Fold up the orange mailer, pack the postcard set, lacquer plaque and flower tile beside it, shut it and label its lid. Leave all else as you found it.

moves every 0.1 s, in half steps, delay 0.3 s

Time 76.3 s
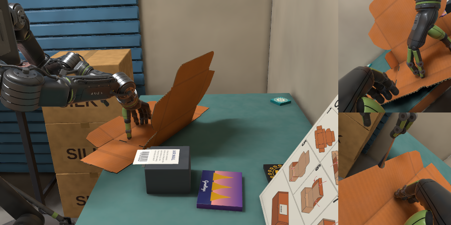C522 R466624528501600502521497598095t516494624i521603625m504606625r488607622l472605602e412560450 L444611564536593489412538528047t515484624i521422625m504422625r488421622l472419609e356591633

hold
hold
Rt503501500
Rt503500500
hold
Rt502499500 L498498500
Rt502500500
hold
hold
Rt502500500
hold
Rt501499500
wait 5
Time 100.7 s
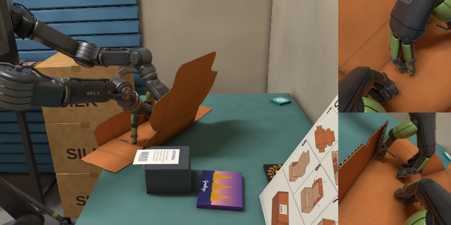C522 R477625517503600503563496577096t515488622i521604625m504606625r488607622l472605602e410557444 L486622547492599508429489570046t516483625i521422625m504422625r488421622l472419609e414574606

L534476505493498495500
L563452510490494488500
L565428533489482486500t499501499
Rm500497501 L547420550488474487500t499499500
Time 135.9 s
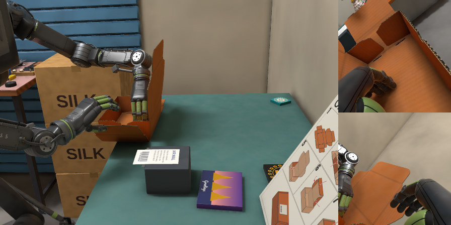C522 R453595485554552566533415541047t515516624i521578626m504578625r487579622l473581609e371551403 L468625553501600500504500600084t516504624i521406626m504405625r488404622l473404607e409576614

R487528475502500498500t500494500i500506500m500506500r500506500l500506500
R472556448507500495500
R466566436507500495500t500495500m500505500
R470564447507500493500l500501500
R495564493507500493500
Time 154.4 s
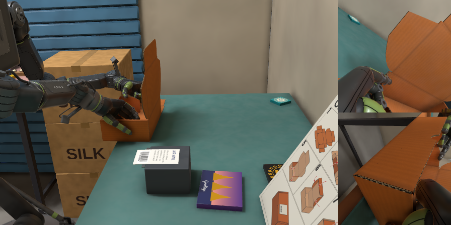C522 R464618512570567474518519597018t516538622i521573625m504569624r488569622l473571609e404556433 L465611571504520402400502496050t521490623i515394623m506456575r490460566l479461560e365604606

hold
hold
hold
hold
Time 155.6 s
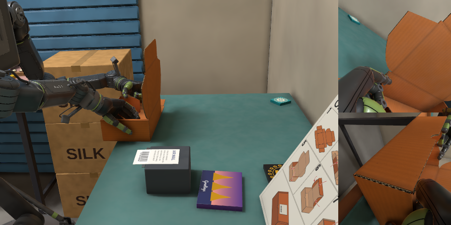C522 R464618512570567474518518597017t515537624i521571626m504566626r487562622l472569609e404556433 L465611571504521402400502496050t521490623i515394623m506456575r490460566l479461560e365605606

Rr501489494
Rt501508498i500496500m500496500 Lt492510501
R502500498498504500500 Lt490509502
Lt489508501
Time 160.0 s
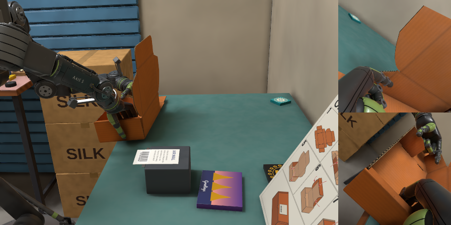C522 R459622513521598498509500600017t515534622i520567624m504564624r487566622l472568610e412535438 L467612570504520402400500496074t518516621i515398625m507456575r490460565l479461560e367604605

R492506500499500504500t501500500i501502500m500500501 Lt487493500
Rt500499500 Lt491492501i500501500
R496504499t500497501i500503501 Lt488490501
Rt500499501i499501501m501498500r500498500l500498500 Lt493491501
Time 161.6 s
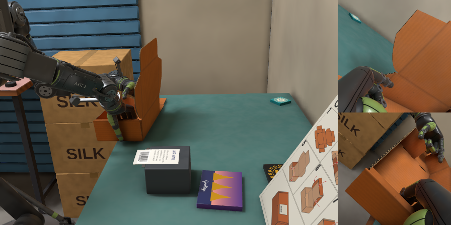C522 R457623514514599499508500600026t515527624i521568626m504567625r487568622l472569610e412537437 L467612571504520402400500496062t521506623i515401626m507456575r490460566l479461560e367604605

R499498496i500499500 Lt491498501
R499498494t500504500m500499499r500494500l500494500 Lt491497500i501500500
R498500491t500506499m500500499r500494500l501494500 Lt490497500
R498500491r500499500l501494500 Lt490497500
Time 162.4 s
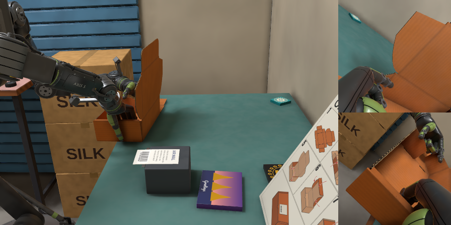C522 R457623513514599499508500600020t515532624i521569626m504567626r487563623l473559610e412538436 L467612571504520402400500496061t521505624i515401626m507456575r490460566l479461560e367604605

R499498494t503526488
Rt503525489 Lt489498500
Rt503523490i499485495m501494498l500499499 Lt489498500
Rt502515494i500489496m500497499l500498499
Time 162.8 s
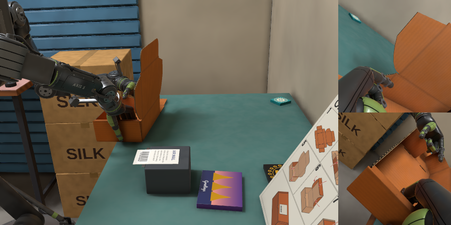C522 R457623512514599499508500600012t515537623i521565625m504563624r488560621l473562610e411538436 L467612571504520402400500496061t521505624i515401626m507456575r490460566l479461560e367604605

Rt501511496i500491498 Lt489497500
Rm500498499
Rt501513495i499490497m500497499l500499500 Lt488497500
Rt502514495m500496499r500499500
Rl500499500
Ri500490497 Lt488496500
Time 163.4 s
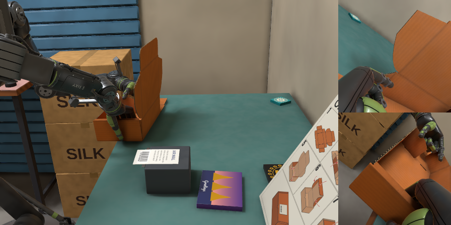C522 R457623511514599499508500600004t515540622i521561625m504559624r488558621l472560609e411538435 L467612571503520402400500496063t520507625i515401626m507456575r490460566l479461560e367604605

R498498502r500498499l500499500
hold
Lt487496500
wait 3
Lt487495499
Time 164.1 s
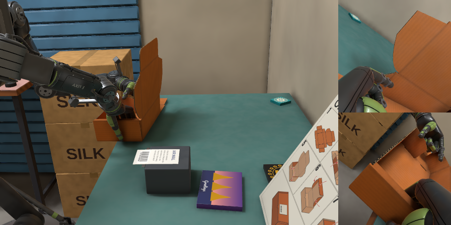C522 R457623511514599499508500600004t516540623i521560625m504559624r488557621l472559609e411538436 L467611571503520402400500496063t519507625i515401626m507456575r490460566l479461560e367604605

R502498502500498500500
R504498501500496500500 L496506497501502496500t486496499
R508498500500494500500t501517493i499489496m501496498l500499500 L497508495
R510498500500494500500t502520492i499488496m501495498 L497508495i499500500
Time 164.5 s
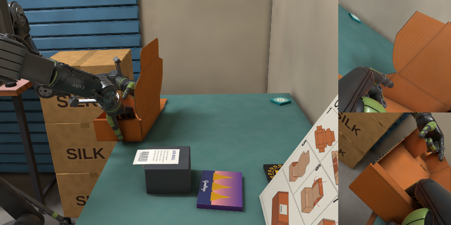C522 R457623511514599499508500600004t516540623i521560625m504559624r488557620l472559609e411538436 L467611571503520402400500496061t519505625i515401626m507456575r490460566l479461560e367604605

R515498499500492502500t501515494i499490496m500496498 L497508495500502498500
R515498499500490502500 L495508493
R515500497500492502500 L495506493501502496500
R513500496500492500500i500489497 L495506493499504496500t486497500
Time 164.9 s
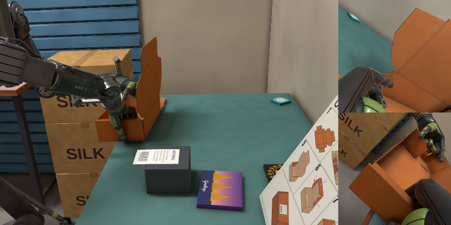C522 R460623511513599499503500600004t516541623i521560625m504559624r488557620l472558609e411541437 L467611570502520402400500498062t518506624i515401626m507456575r490460566l479461560e367604605

R509500496500494500500
R509500498500496500500t501517493i500487496m501494498 L497508495t486498499
R507500497t501519491i499485494m501493497r500498499 L497508495
R503500496t502522490i499484494 L497508495t485497499
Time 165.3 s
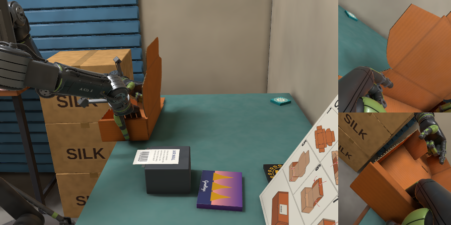C522 R462623511512599500497500600004t516541623i521561625m504559624r488557620l472558609e412544439 L467611569500519402400500500062t518506625i515401626m507456575r490460566l479461560e368604605

R499500496500500500500m500493497 Lt485498498
Ri500484494m500492497 Lt484498498
hold
hold
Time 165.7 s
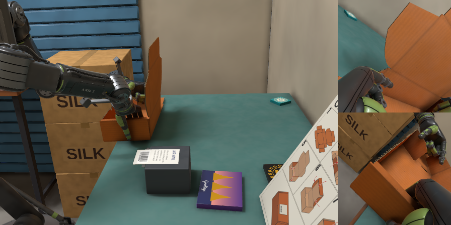C522 R463623511512599501496500600003t516541623i521561625m504559624r488557620l472558609e412544439 L467611569500519402400500500061t518505625i515401626m507456575r490460566l479461560e368604605

R501506496496500501500 Lm499500500
R500512498492500500500
R498516498490500500500 Lt484499498
R498518498489500502500 Lt484501498
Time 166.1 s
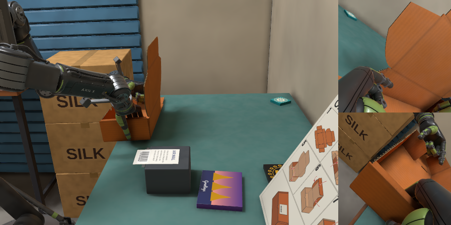C522 R463623511512599500496500600003t516541623i522561625m504559624r488557620l472558609e412544440 L467611569500519402400500500061t517504625i515401626m506456575r490460566l479461560e368604605

R498520498487500502500 Lt483503498
R497524495489500502500 Lt483504497m501500500
R497526495t503525488m501495498r500500501 Lt483504497
Lt483505497
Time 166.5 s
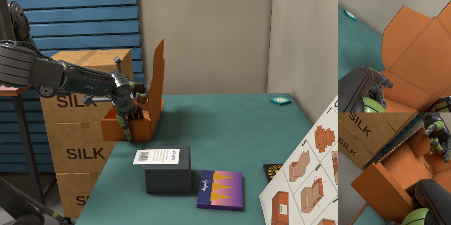C522 R464624512512599494496507600003t516541623i522560625m504558624r488556620l472558609e414542443 L467611569500519402400500500058t517502625i515401626m506456575r490460566l479461560e368604605

R497526493496500501500 Lt483506496
Rr500498499 Lt482505496
R495526493496498501500 Lt482505496
hold
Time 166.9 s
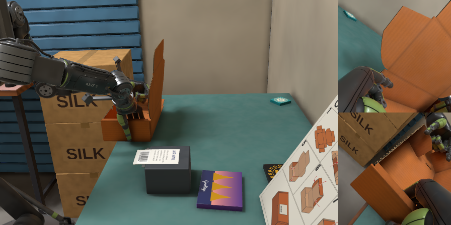C522 R464624512511599492496508600003t516540623i522560625m505558624r488556621l472558609e414542444 L467611569500519402400500500060t517504625i515401626m507456575r490460566l479461560e368604605

Rt502520491i499489496m500496498r500499500 Lt482507495
R497518495504500501500t500507498i499496499m500499500r500499500e498506498
R497508495510500500500t500499500i500501500m500501500r500501500l500501500e492510486 Lt482507495
R497500495511500498500t500497500i500503500m500503500r500504500l500504500 Lt482508495
R497496495509500498500t500495500i501505500m500505500l500506500 Lm499500500
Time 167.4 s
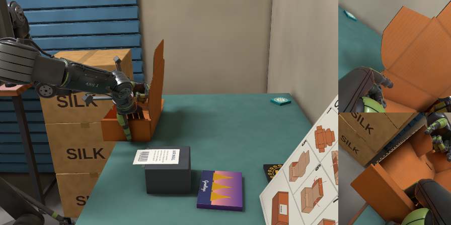C522 R464624512511599492496508600004t516540623i522560624m505558623r488555620l472558609e414542443 L467611569501519402400500499059t516503625i515401626m507456574r490460566l479461560e368604605

R496498497t499491500i500508501m500507501r500508501l500508500
R498500498502500500500t499492501i499509502m500504502r500507501l500507500 Lt485498498
Ri499508502m500503502 Lt486496499
Ri499507501m499503502 Lt487494500
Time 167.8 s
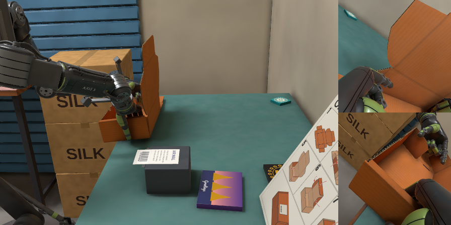C522 R463623512512599500496500600012t516535623i522563624m505562624r488559621l472563609e412543440 L467611569500520402400499500069t513513622i515401626m506456574r490460566l479461560e368604605

Rm499504501r500501500 Lt487493500
Rt500499500 Lt488492500m501500500
R500502502 Lt488492500
Lt489492500
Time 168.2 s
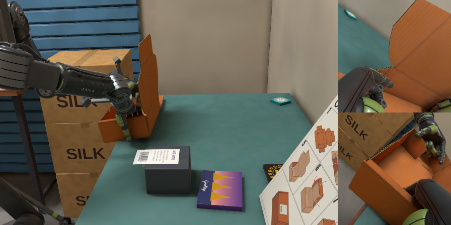C522 R463622511512599501496500600024t515529624i521570625m504565625r488565621l472568609e412544440 L466611569500520402400499500068t514512623i515401626m506456574r490460566l479461560e368604605

Ri500501500m500499500 Lt489493500
Lt490494500
Ri501500500 Lt489494500
Ri501499501
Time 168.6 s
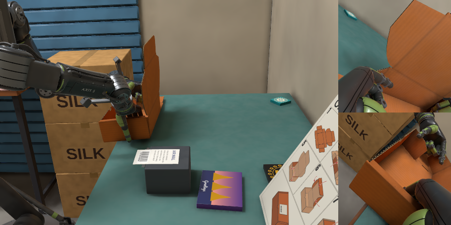C522 R463623511512599501496500600026t515528624i520571625m504567626r487566621l472568609e412544440 L466611569500520402400499500063t516507624i515401626m507456574r490460566l479461560e368604605

hold
Ri500499500 Lt488496499
Ri500499500
R498498500499504494500i500498500 L496502497
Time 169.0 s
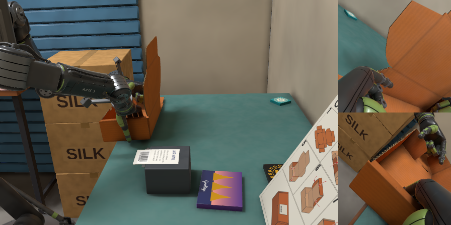C522 R463623512512599501496500600025t515528624i521571626m504566625r487566621l472568609e412544440 L467611569500520402400500500061t518505625i515401626m507456574r490460566l479461560e368604605

R498498502498516481500i500498500 L496492497t487498500
R498496502498522471500 L498480498t488499500
R495492503496512467500 L498468500t491500499
R494490501496500469500i500499499e510440510 L496462499t495501499
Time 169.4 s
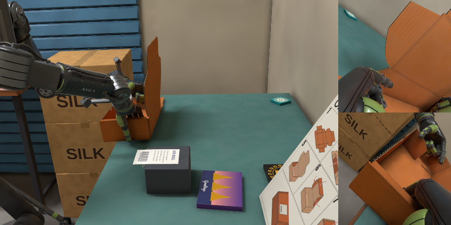C522 R464623512518598499501501600025t515528624i521569626m504566625r488566621l472568609e412541438 L467610569500520402400500500059t515503625i515401626m507456574r490460566l479461560e368604605

R494490501499496475500i500498499e505464505 L496464499500500498500t504503500
R489494502501496482500i500498500 L498470500t508503501
R492494500501498482500 L498472500
R494498499498498477500e470570457 L498474498t504500500
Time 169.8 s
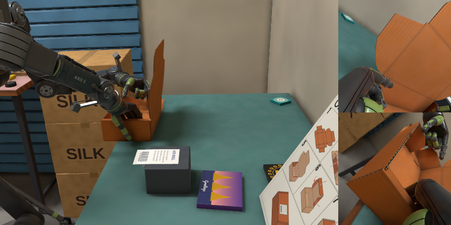C522 R464622512538593495506503600024t515528624i521567625m504566625r488566621l472568609e413530439 L466605569500520402400501500059t506503624i515401626m507456574r490460566l479461560e367604607

R499494496495498473500 L498476498t502500500
R500494498496498471500 L498484500
R500494498498498471500
R498494498498496471500
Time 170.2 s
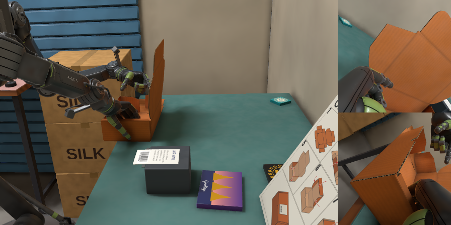C522 R463620512551586496504502600023t515528624i521566626m504566625r488566621l472568609e407542431 L467599569500520402400501500061t514505625i515401626m507456574r490460566l479461560e368603608

R498498498495496475500
R498498500495498483500 L498498498
hold
R498498500
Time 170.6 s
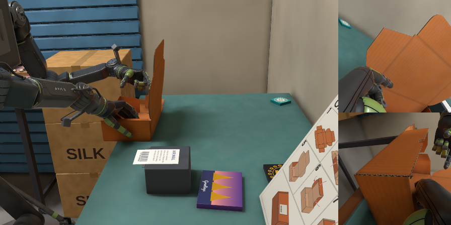C522 R464619512568573496503504600023t515528624i521566626m504566625r488566621l472568609e401554426 L466598569500520402400501500062t515506625i515401626m507456574r490460566l479461560e368603608

hold
hold
hold
hold
R496500499
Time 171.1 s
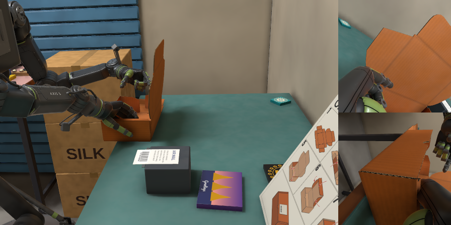C522 R464619512572570495502505600023t515528624i521566626m504566625r488566621l472568609e400555426 L467598569500520402400501500062t515506625i515401626m507456574r490460566l479461560e368603608

hold
R498498498
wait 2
Rt500504500i500494500m500495500r500495500l500495500
hold
Rt499504500i500494500m500494500r500495500l501495500
Rt499504500i500498500m500494500r500495500l501495500
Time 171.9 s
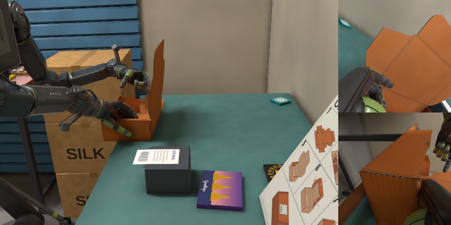C522 R464619512572570495502505600023t515528624i521565626m504566625r488566621l472568609e400555426 L467598569500520402400501500062t515506625i515401626m507456574r490460566l479461560e368603608

Rt500504500m500494500r500495500
Rt500504500m500494499r500495500l500496500
Rt500504500m500499499r500495500l500496500
Rt500505499i500496499m501498499r500495500l500494500
